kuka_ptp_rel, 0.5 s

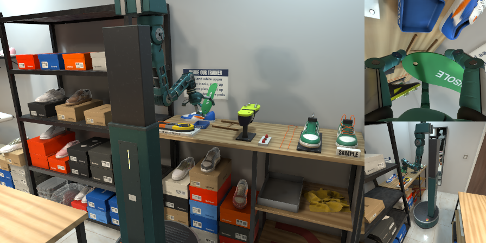R joints 7 5 111 -15 -112 -1, 487 -112 143, 64 -32 -70, 74 0 68, 94, tips 0 -54 153, 48 28 153, -49 28 153. Torso joints 831. Base. Camera -1141 -853 559, 84 47 -27, 48 -87 -3

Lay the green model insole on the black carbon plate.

PTP_REL {A1 -2.99, A2 -5.34, A3 4.34, A4 -10.28, A5 -0.23, A6 -32.86}
GRIP(78.7)
